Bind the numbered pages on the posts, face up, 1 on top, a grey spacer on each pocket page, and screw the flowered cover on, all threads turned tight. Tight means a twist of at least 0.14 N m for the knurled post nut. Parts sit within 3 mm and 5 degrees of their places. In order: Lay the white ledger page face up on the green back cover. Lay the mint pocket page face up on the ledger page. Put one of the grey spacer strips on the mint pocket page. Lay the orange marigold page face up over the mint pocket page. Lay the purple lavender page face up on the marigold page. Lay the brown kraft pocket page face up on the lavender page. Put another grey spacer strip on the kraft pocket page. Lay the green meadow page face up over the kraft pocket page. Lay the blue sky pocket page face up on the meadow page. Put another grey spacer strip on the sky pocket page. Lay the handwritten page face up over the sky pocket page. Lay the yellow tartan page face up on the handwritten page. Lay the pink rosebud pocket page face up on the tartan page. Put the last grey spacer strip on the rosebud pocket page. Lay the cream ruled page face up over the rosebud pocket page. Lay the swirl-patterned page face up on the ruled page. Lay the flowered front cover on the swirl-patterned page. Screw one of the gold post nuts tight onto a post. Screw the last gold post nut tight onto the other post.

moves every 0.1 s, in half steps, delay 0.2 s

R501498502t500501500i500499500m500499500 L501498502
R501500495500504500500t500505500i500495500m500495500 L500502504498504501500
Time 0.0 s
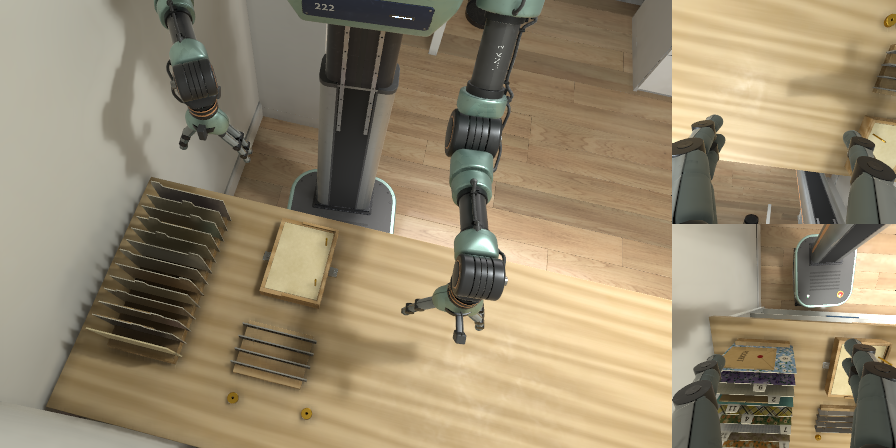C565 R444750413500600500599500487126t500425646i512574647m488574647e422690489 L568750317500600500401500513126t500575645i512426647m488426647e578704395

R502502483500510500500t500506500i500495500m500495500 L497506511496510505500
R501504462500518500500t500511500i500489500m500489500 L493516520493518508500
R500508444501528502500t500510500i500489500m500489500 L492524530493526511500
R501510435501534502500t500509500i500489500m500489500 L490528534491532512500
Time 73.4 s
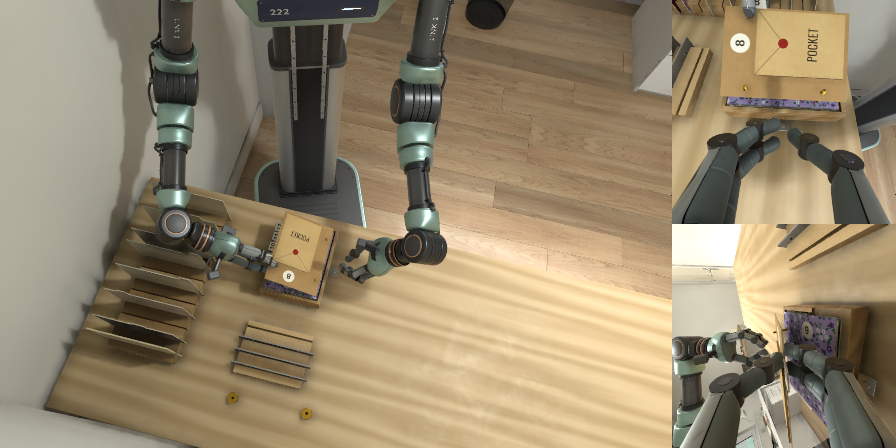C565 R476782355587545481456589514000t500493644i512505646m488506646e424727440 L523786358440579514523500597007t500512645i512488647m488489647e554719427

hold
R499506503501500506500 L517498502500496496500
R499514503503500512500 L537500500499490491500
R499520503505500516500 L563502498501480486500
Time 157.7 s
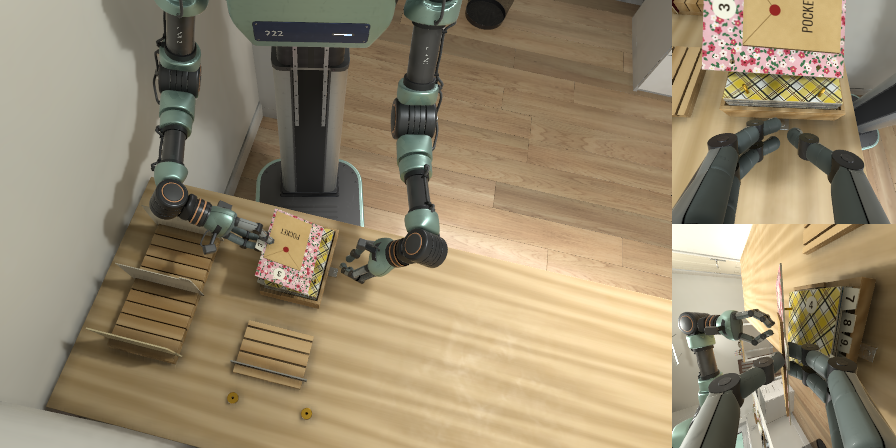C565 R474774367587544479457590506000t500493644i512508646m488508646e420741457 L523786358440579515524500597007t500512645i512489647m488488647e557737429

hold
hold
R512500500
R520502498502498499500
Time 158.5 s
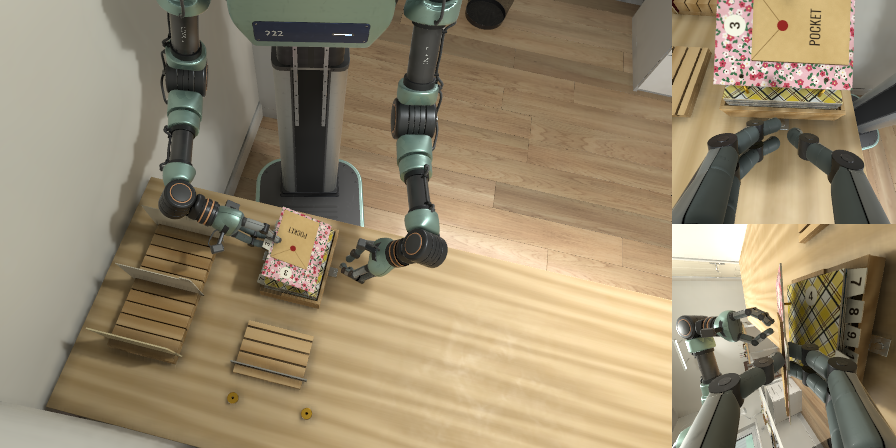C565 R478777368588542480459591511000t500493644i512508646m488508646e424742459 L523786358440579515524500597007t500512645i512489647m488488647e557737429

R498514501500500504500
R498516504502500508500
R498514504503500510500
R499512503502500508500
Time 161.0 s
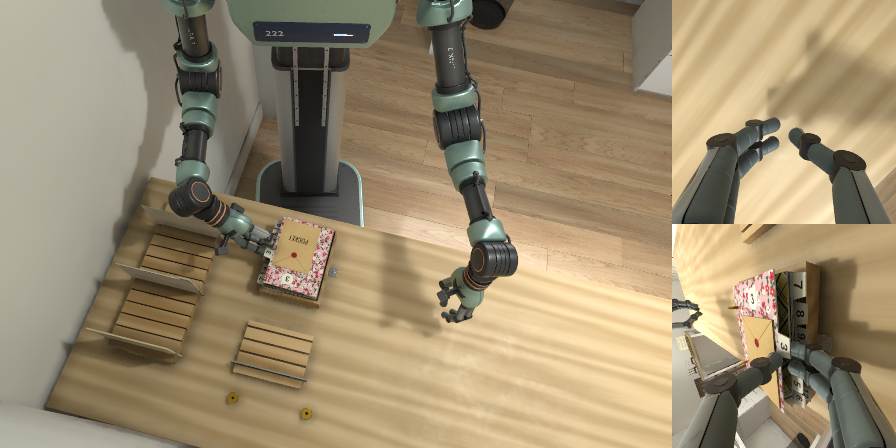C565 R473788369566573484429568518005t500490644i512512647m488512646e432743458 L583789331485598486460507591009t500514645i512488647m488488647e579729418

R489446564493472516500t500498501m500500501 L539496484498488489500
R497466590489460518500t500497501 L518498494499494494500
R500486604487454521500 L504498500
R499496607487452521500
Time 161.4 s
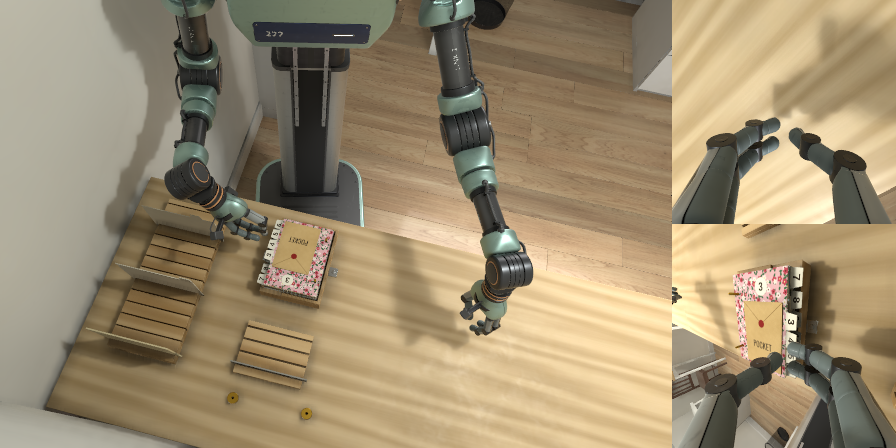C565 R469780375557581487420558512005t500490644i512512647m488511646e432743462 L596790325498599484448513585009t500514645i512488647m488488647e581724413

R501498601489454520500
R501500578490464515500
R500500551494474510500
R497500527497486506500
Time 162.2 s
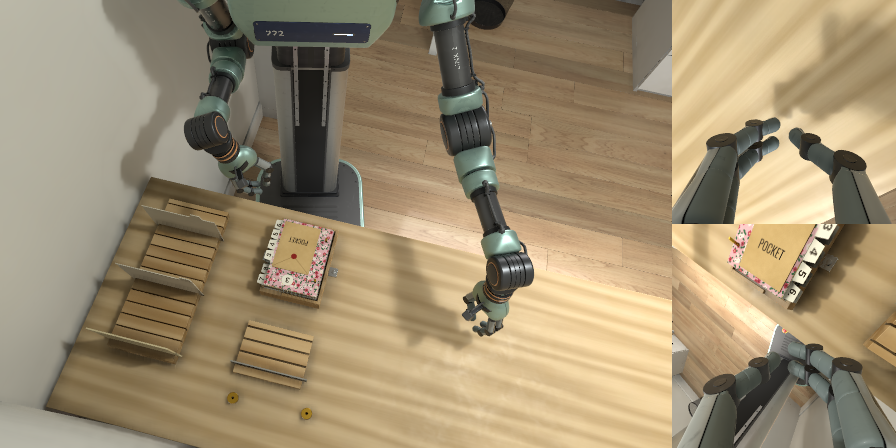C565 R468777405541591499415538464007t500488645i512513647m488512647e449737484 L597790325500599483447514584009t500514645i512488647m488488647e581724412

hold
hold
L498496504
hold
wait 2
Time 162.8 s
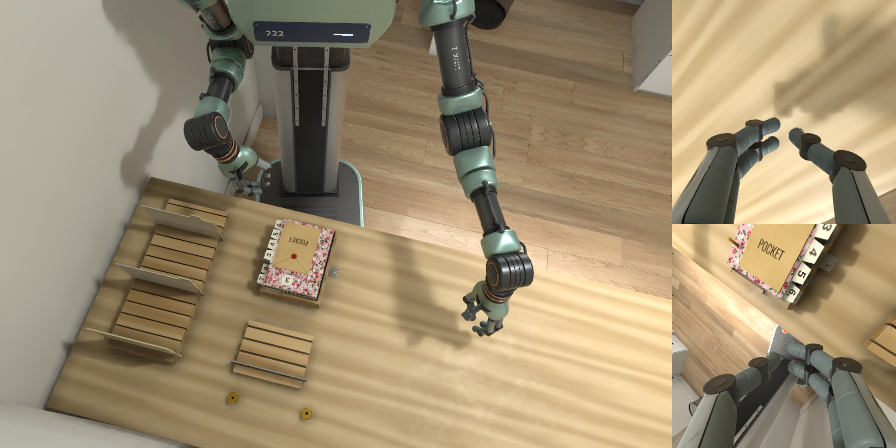C565 R468777405541591499415538464007t500488645i512513647m488512647e449737484 L597790325500599483447514584009t500514645i512488647m488488647e581724412

B500500498
B499501490
B499503478
B498505466
B498506456
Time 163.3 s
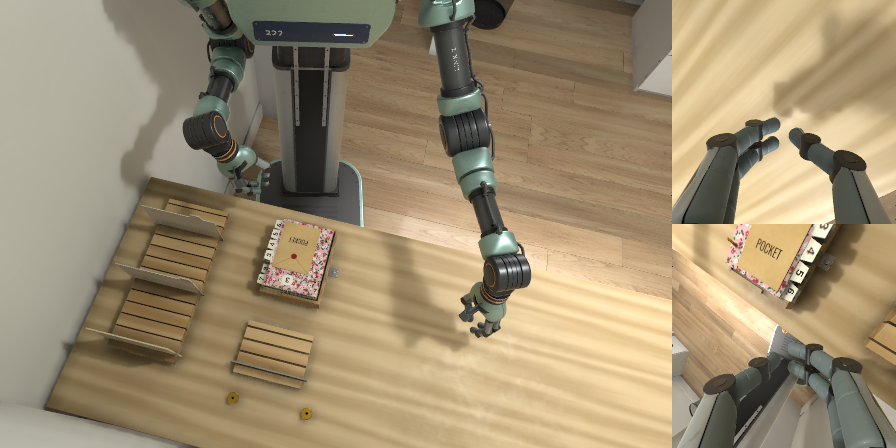C565 R467777406541591498414538466007t500488645i512513647m488512647e449737485 L595790323500599483449514585009t500514645i512488647m488488647e581724412

B498507446
B498508438
L498498501 B497509430
B496509425
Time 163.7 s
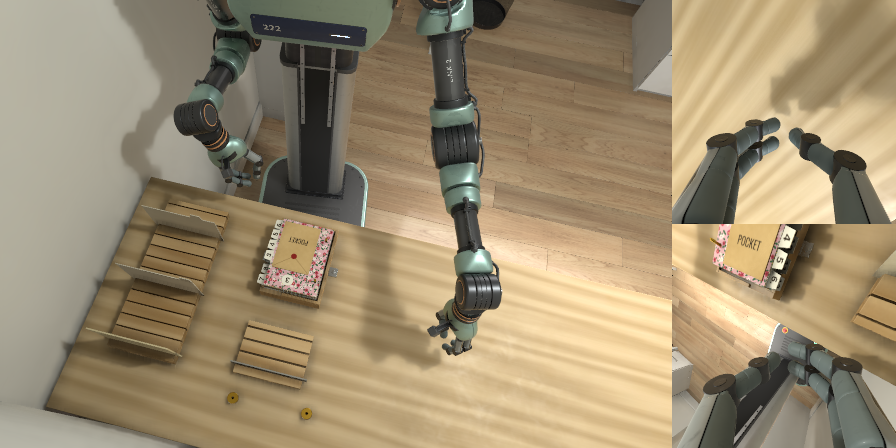C565 R461777412540591493410538478007t500488645i512513647m488512647e453737491 L576789312497599483461514591009t500514645i512488647m488488647e575724403

B497510423
B497510419
B497510419
B496510421
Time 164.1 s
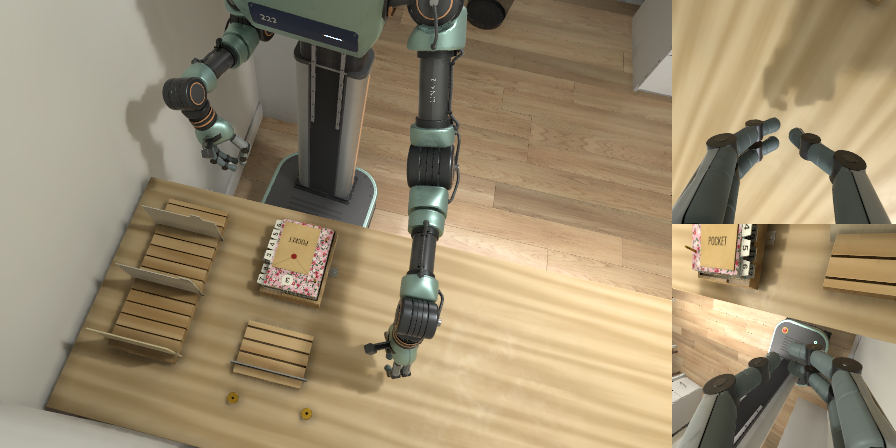C565 R453777421538591485408538496007t500488645i512513647m488512647e461737502 L546790301494599484479514597009t500514645i512488647m488488647e561724389

B497510424
B497509431
B497508436
B497507443
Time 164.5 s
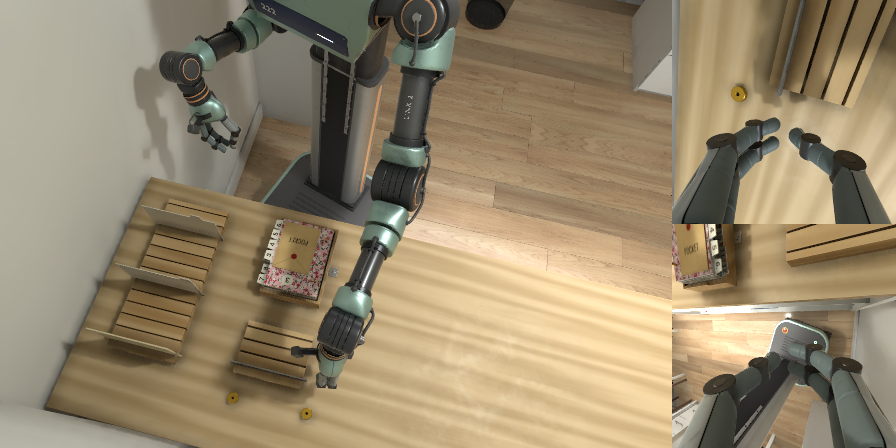C565 R446777434534591477409538517007t500488645i512513647m488512647e473737511 L509790296491599486502514599009t500514645i512488647m488488647e544724378

B498506454
B499504465
B499503475
B499502486
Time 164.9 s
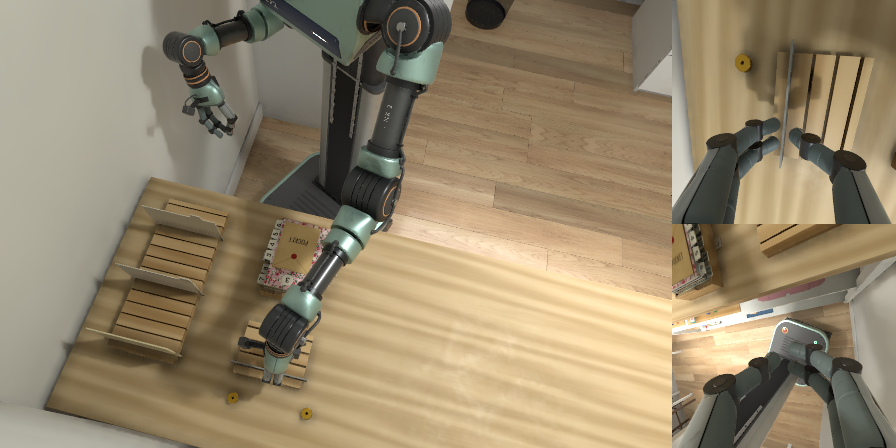C565 R442777445529591471414538533007t500488645i512513647m488512647e482737515 L480789298489599488520514597009t500514645i512488647m488488647e530724373

hold
hold
hold
hold
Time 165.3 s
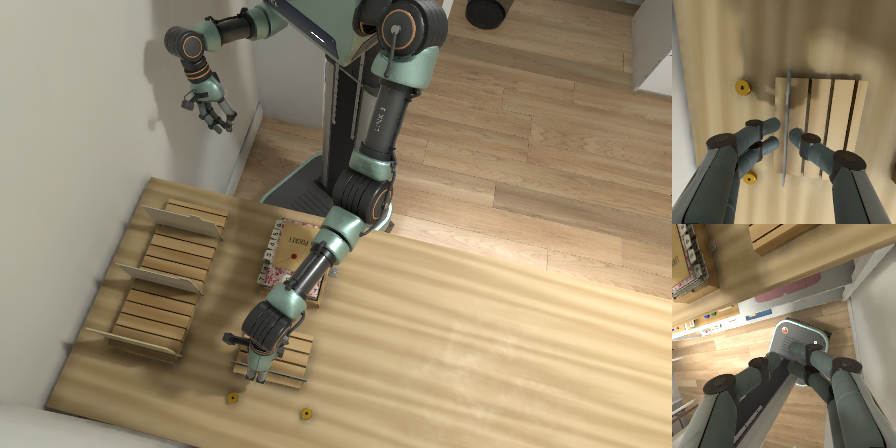C565 R442777448528591470415538537007t500488645i512513647m488512647e485737516 L474790299488599488524514596009t500514645i512488647m488488647e526724371

hold
L503508501
L504520500
L508532498
L507536496
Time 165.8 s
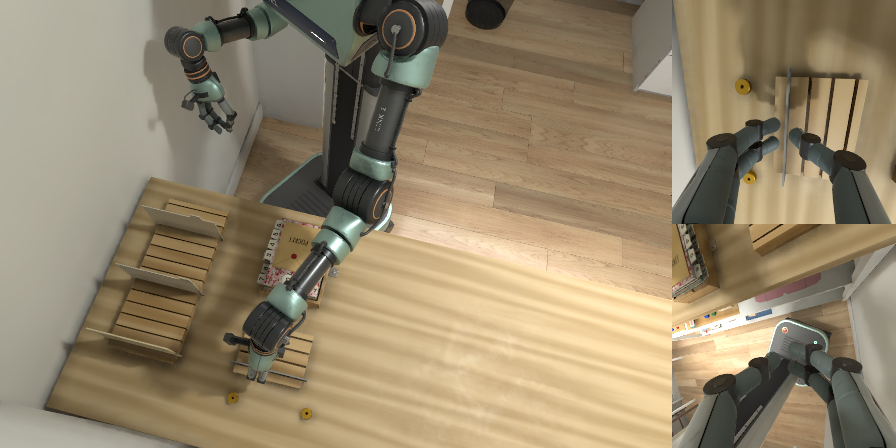C565 R442777448528591470415538536007t500488645i512513647m488512647e485737516 L474790299488599488524514596009t500514645i512488647m488488647e526724371

L503532498
L500522500t500496500i500505500m500504500
L500510500t500495500m500505500
L501500502t500495500i500506500m500505500
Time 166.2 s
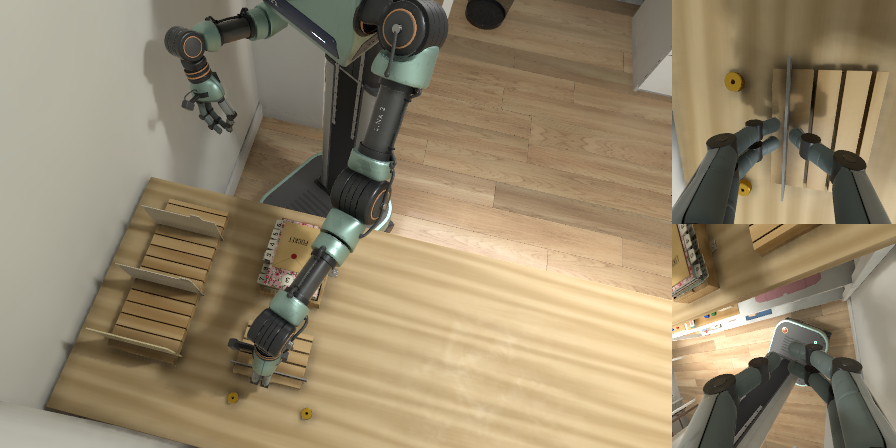C565 R442777448528591470415538536007t500488645i512513647m488512647e485737516 L475798298488599489524514596009t500514645i512488647m488488647e524723370

Lt500495500i500505500m500506500
Lt500496498i500504498m500503498
Lt500487493i500511494m500509495
Lt500479488i500517491m500515492
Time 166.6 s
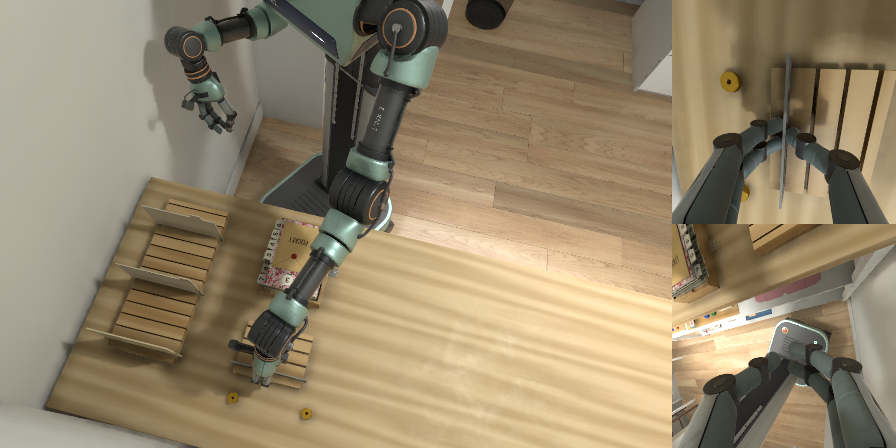C565 R442777448528591470415538536007t500488645i512513647m488512647e485737516 L475799298488599488524514596000t500510646i512492648m488492647e524722370

Lt500478487i500518491m500517492
L501494502i500518491m500517492
L501480502
L501464502500498500500
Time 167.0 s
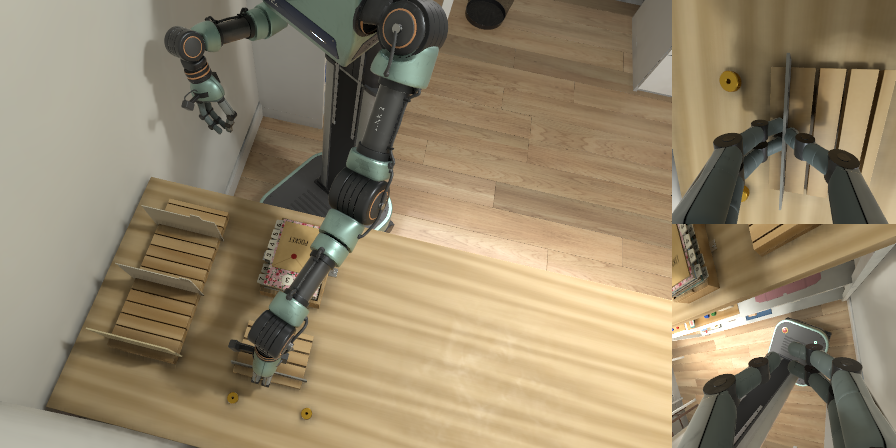C565 R442777448528591470415538536007t500488645i512513647m488512647e485737516 L475799298488599488524514596000t500508645i512493646m488494646e524722370

L506442510504494502500
L515430519510488506500
L532438535520476511500
L541454548528466516500
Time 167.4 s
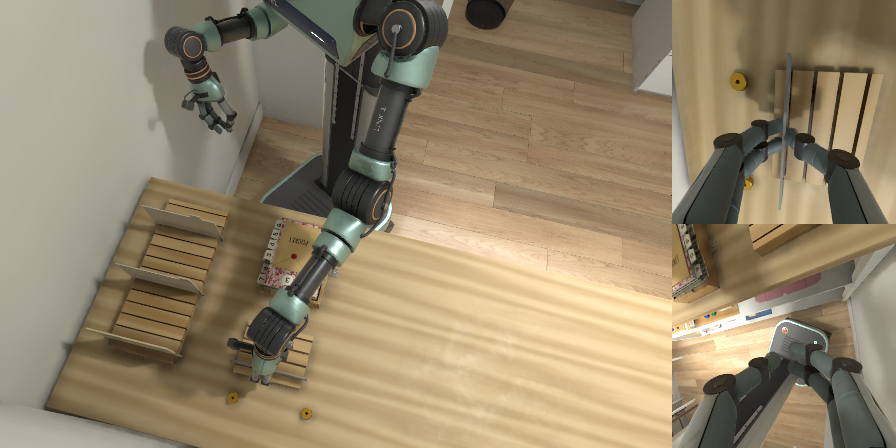C565 R442777448528591470415538536007t500488645i512513647m488512647e485737516 L476793298488599489522514597000t500508644i512494646m488494646e526724371

L548464555532464519500
L549464557533462520500
L549464557533462520500
L549466557534460519500
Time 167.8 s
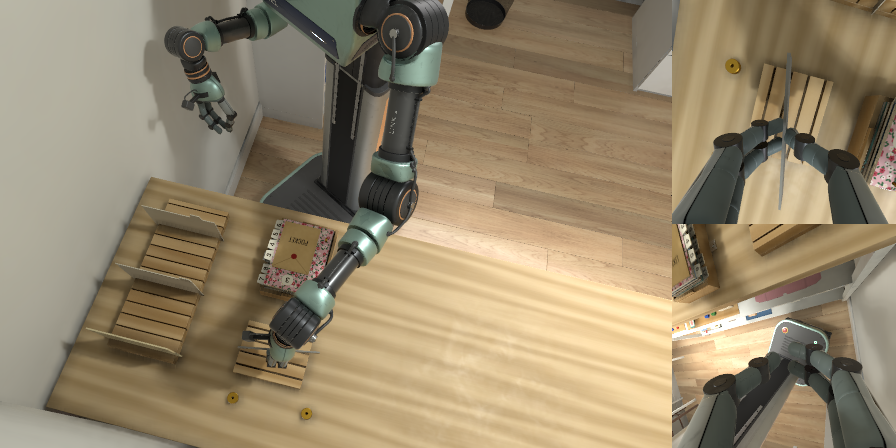C565 R442777448528591470415538536007t500488645i512513647m488512647e485737516 L483782307478598502500498600000t500508644i512494646m488494646e541726372

L547472558534460519500
L543478558533462520500
L540486560533462520500
L538494561533462520500
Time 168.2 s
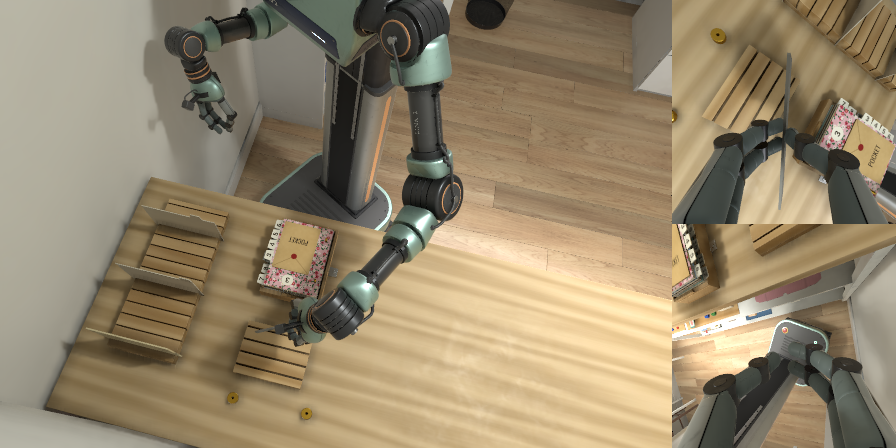C565 R442777448528591470415538536007t500488645i512513647m488512647e485737516 L493775320462591516474473593000t500508644i512494646m488494646e564724373

L533502562533462520500
L529510562533462520500
L525518564533462520500
L524524565533462520500
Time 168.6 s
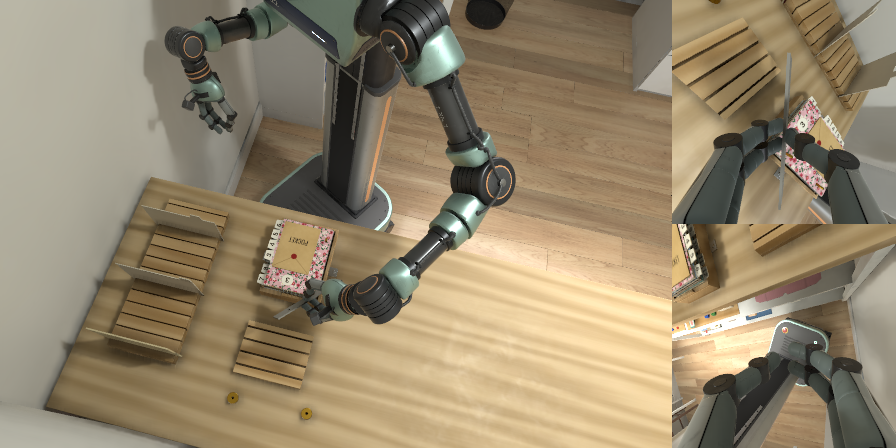C565 R442777448528591470415538536007t500488645i512513647m488512647e485737516 L500774332444580522456448574000t500508644i512494646m488494646e586714377

L524526565533462520500
L524526565532462519500
L523526563529464518500
L521526560529466518500
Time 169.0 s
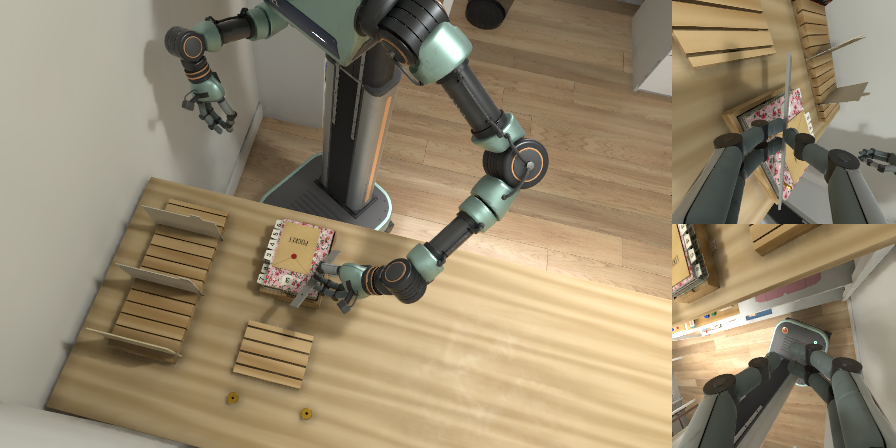C565 R442777448528591470415538536007t500488645i512513647m488512647e485738516 L505779346427564521449427544000t500508644i512494646m488494646e599706384

L515518547522474515500
L511512531515482510500
L505504516506492503500
hold
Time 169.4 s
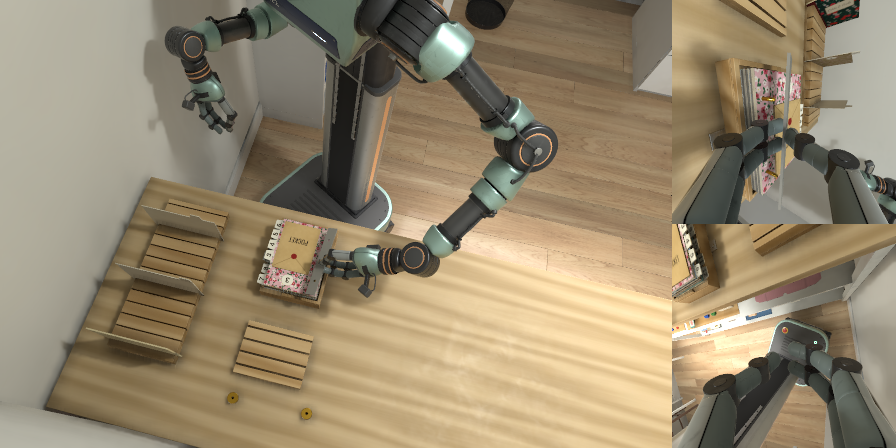C565 R442777448528591470415538536007t500488645i512513647m488512647e485737516 L509784357415551513451414516000t500508644i512494646m488494646e604706394

hold
hold
L499498503500500500500
L499500503
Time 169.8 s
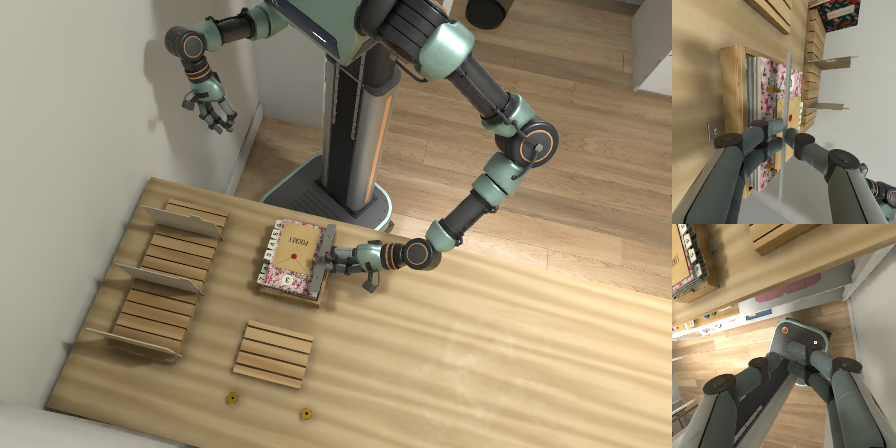C565 R442777448528591470415538536007t500488645i512513647m488512647e485737516 L510784359414549512452413512000t500508644i512494646m488494646e605706395

L498502504
L495506503
L492508502502500499500
L492508502
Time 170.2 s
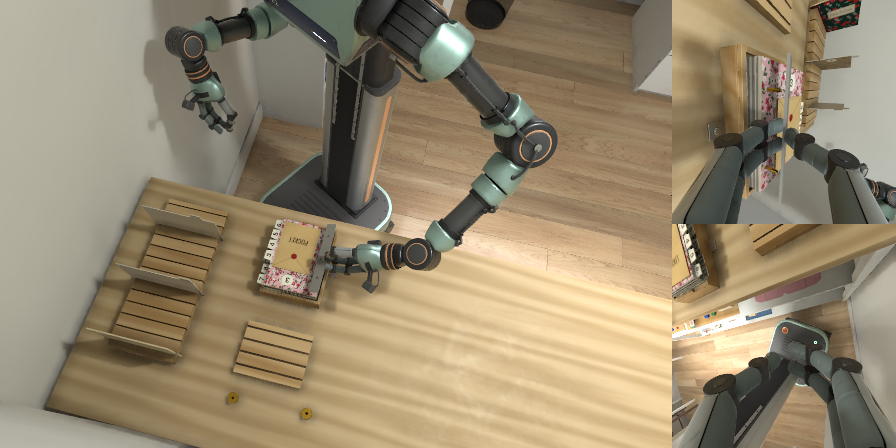C565 R442777448528591470415538536007t500488645i512513647m488512647e485737516 L510785359414549512452413512000t500508644i512494646m488494646e605707396

L495508503
L499510503
L501508502
L499506503
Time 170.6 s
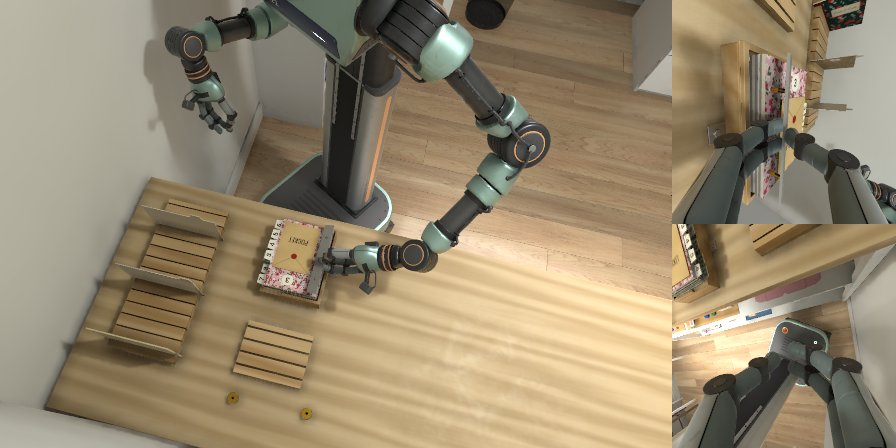C565 R442777448528591470415538536007t500488645i512513647m488512647e485737516 L508787359414549512452413511000t500508644i512494646m488494646e603710398

hold
hold
hold
R493496516500492504500 Lt500489495i500509496m500509496
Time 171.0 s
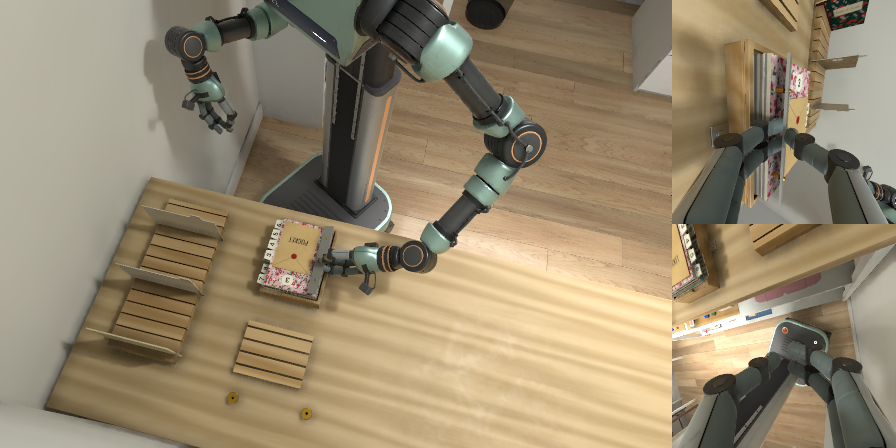C565 R442777448528591470415538536007t500488645i512513647m488512647e485737516 L508789359414549512452413511000t500508644i512494646m488494646e602712399

R486492531502484508500 Lt500499500i500501500m500501500
R477488552503476512500 Lt500501500i500499500m500499500
R472486563504470514500 L501498502t500502500i500497500m500497500
R473486557503472512500 L511496498
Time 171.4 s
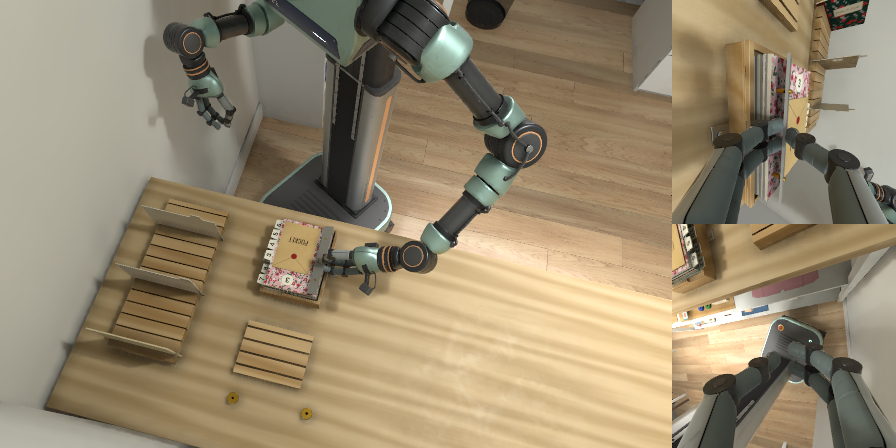C565 R440776452526593473411534530007t500488645i512513647m488512647e483738519 L509789359414550512452413511000t500509645i512493647m488493647e602712399

R481490543502480511500 L525492495t500501499
R491494521501490506500 L539480491
L544466488498502501500i500499500m500499500
L518458494490512503500t500501501m500499500
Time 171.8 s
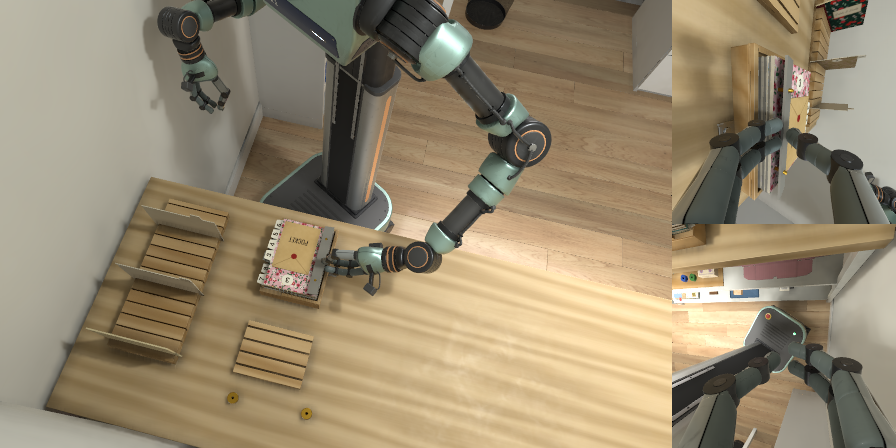C565 R435774462522595479404525514007t500488645i512513647m488512647e471736534 L512787358414550512451413511004t500511645i512490647m488490646e603710397

L482454501481524507500i500499500m500499500
L449462509474534508500t500501501i500499500m500499500
R498500504 L434472513473538509500
L432480514473534509500
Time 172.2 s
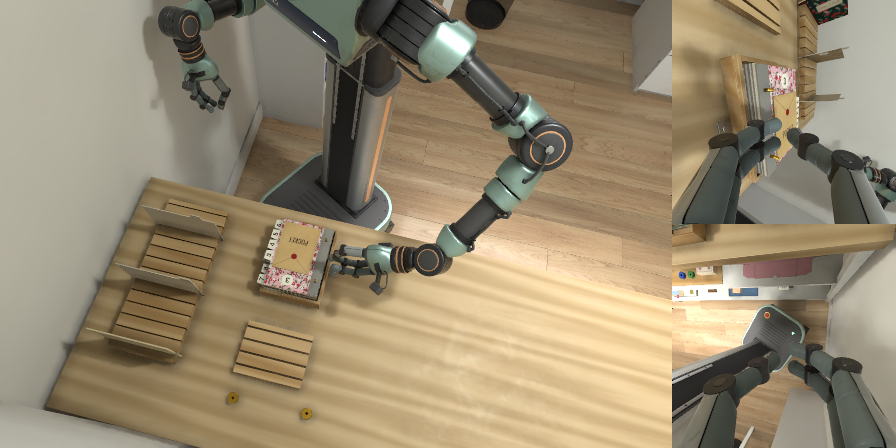C565 R436773462522595479404525514007t500488645i512513647m488512647e471736535 L513779358414549518456414525006t500512645i512489647m488489646e607698389

L438482513474532508500
L454486508482524506500
L471492505489516502500
L486496504494508501500
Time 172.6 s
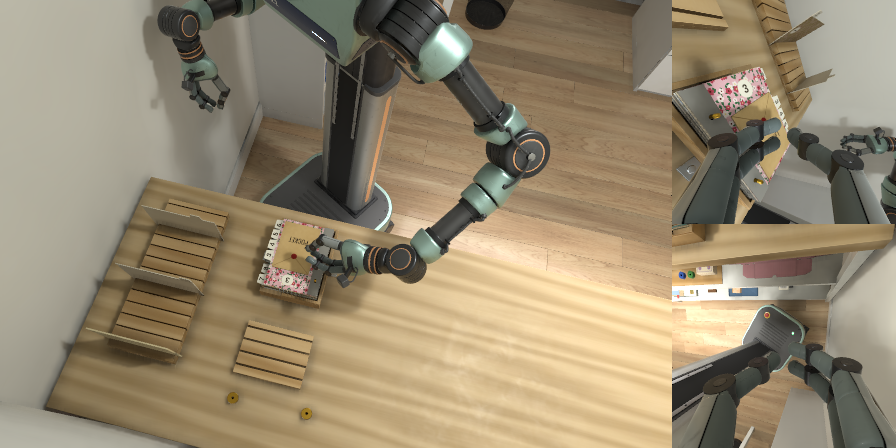C565 R435773462522595479404525514007t500488645i512513647m488512647e470736535 L500775360418548530470419550006t500512645i512489647m488489646e601709390

L495496503
hold
hold
hold
hold
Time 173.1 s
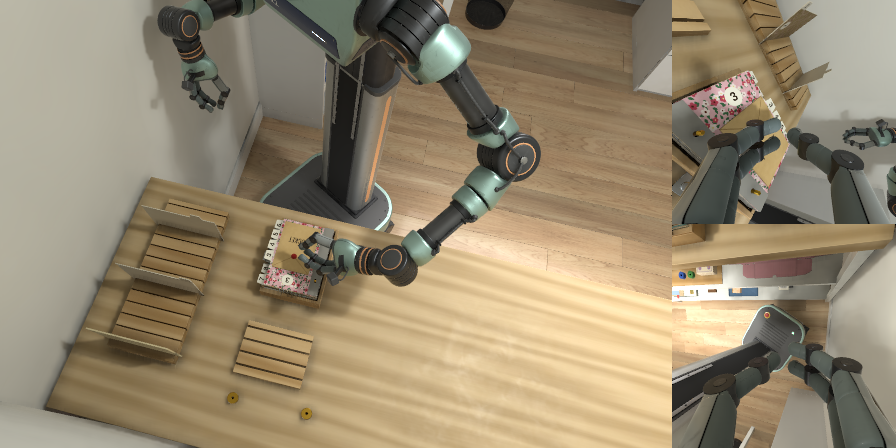C565 R435773462522595479404525514007t500488645i512513647m488512647e471736535 L497774361419549532474420554006t500512645i512489647m488489646e598713390

R498500504
L498500501
hold
hold
L499498503
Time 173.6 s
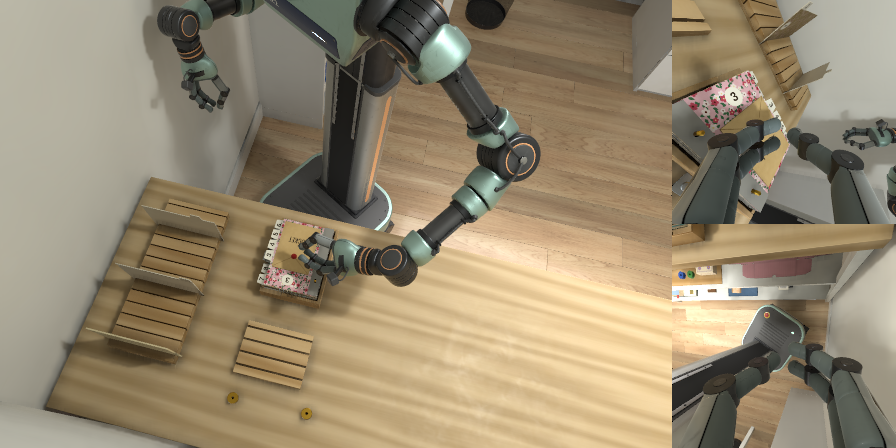C565 R435774463522595479404525514007t500488645i512513647m488512647e470736536 L497775360419549532474420554006t500512645i512489647m488489646e598713391

hold
R498500501 B499500503
B498500511
B496500523
B494501536
B491501548
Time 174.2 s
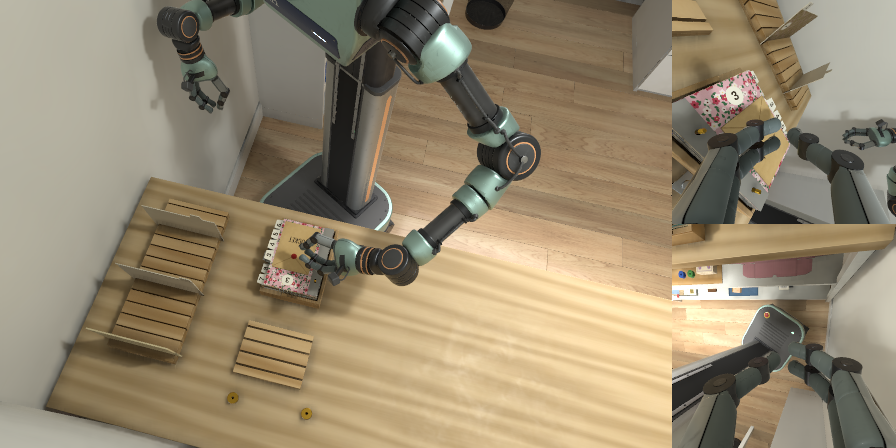C565 R435774462522595480404525513007t500488645i512513647m488512647e469736535 L498775360418549531473420554006t500512645i512489647m488489646e599713392

B490501557
B488501565
B488501571
B487501575
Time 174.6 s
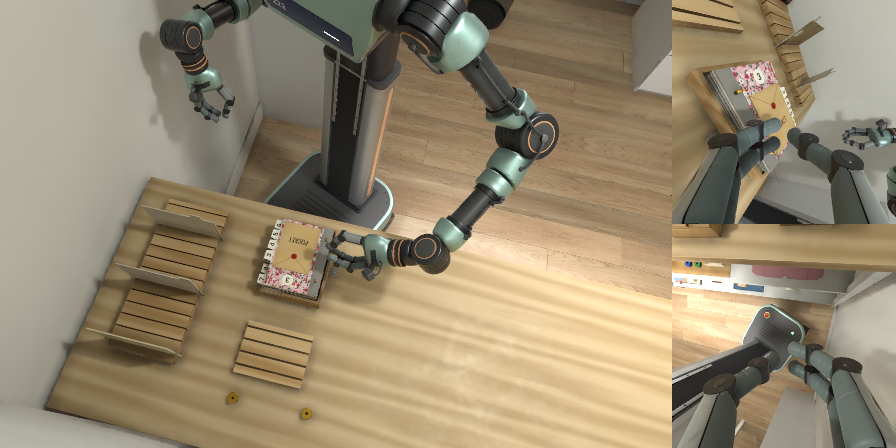C565 R440774454524595483403525500007t500488645i512513647m488512647e464736531 L516775362415549520466420550006t500512645i512489647m488489646e612713406

B486501579
B485501580
B486501577
B487500572
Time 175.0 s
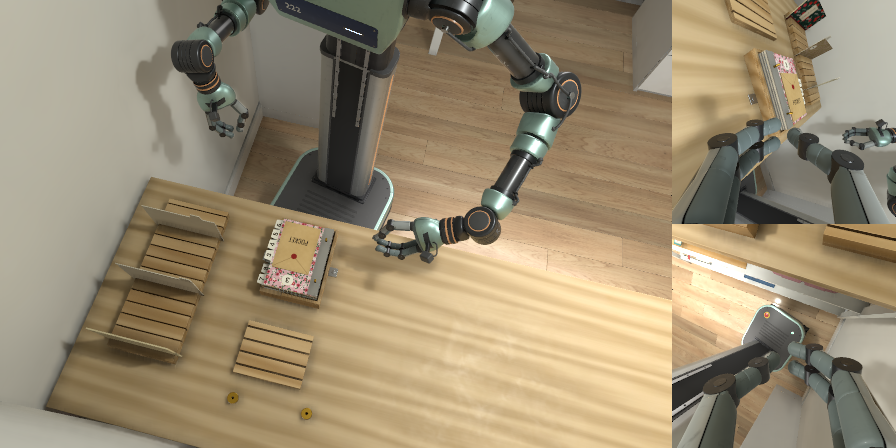C565 R451774442528595488405525479007t500488645i512513647m488512647e457736523 L545775369413549501456420541006t500512645i512489647m488489646e628713433

B488500567
B490501559
B492501550
B494501537
